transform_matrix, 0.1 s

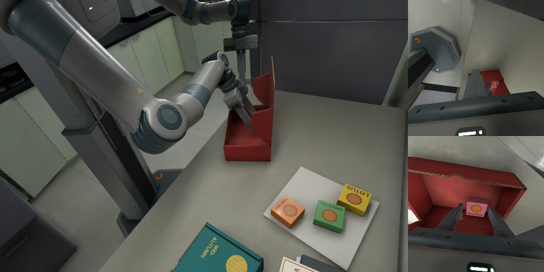R 546 -25 49, 44 -4 -90, 8 100 0, 73. L 513 149 129, -3 -31 -95, 100 -9 0, 0. Base. Camera 524 -706 585, -19 74 -65, 98 10 -18
right matrix: -0.896 0.080 0.436 0.546 0.071 0.997 -0.036 -0.025 -0.438 -0.002 -0.899 0.049; gripper: 0.073
left matrix: 0.081 0.996 -0.029 0.513 0.948 -0.086 -0.308 0.149 -0.309 -0.003 -0.951 0.129; gripper: 0.000
base: 0.000 0.000 0.000

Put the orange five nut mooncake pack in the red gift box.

right matrix: -0.897 0.081 0.435 0.508 0.071 0.997 -0.038 -0.036 -0.437 -0.003 -0.900 0.103
left matrix: 0.081 0.996 -0.028 0.513 0.948 -0.086 -0.306 0.149 -0.308 -0.002 -0.951 0.130; gripper: 0.001
